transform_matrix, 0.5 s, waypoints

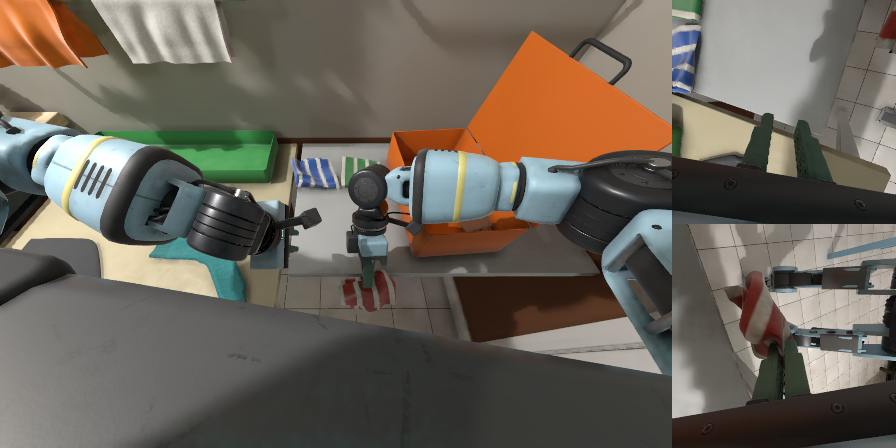R 348 -30 832, -55 -10 -83, -81 -18 56, 4. L 389 139 888, 41 -12 -90, -91 -16 -39, 23. Base. Head 9 57. Camera 179 11 1306, 53 9 -84, 16 -99 0
right matrix: 0.208 -0.809 -0.550 0.348 -0.978 -0.181 -0.103 -0.030 -0.016 0.559 -0.829 0.832; gripper: 0.004
left matrix: 0.097 -0.905 0.413 0.389 -0.979 -0.162 -0.124 0.139 0.179 -0.393 -0.902 0.888; gripper: 0.023
base: 0.000 0.000 0.000
head: 0.160 0.999

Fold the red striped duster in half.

right matrix: 0.207 -0.799 -0.564 0.351 -0.978 -0.179 -0.106 -0.029 -0.017 0.574 -0.819 0.829; gripper: 0.003
left matrix: 0.097 -0.905 0.413 0.389 -0.979 -0.162 -0.124 0.138 0.179 -0.393 -0.902 0.888
head: 0.160 0.998
